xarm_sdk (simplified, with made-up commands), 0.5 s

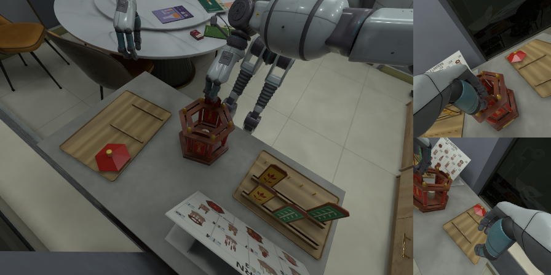R 565 -360 252, 0 0 -100, 91 41 0, 38, tips 22 29 153, 34 87 155, 9 88 155. L 538 -3 224, 3 0 -100, -98 -20 -3, 0, tips 22 -47 153, 34 -68 154, 11 -65 153. Base. Camera 970 216 704, -48 -24 -85, -57 81 9
right.set_servo_cartesian([564.9, -359.9, 252.1, -179.9, -0.1, 114.4])
right.set_gripper_position(270)
right.move_thumb(21.7, 28.9, 152.8)
right.move_index(33.8, 86.8, 154.6)
right.move_middle(9.1, 87.5, 154.6)
left.set_servo_cartesian([537.7, -2.7, 224.5, -178.2, -0.2, -78.7])
left.set_gripper_position(0)
left.move_thumb(22.0, -47.4, 153.1)
left.move_index(34.0, -68.1, 154.0)
left.move_middle(11.2, -64.7, 153.5)
base.move(0.0, 0.0, 0.0)

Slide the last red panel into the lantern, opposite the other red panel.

right.move_thumb(21.7, 29.0, 152.8)
right.move_index(33.2, 86.4, 154.1)
right.move_middle(9.1, 87.7, 154.7)
left.set_servo_cartesian([536.7, -2.9, 210.9, -178.0, -0.3, -78.7])
left.move_thumb(22.7, -71.4, 143.3)
left.move_index(32.4, -60.7, 151.1)
left.move_middle(7.1, -49.7, 144.5)
base.move(0.1, 0.1, 0.0)
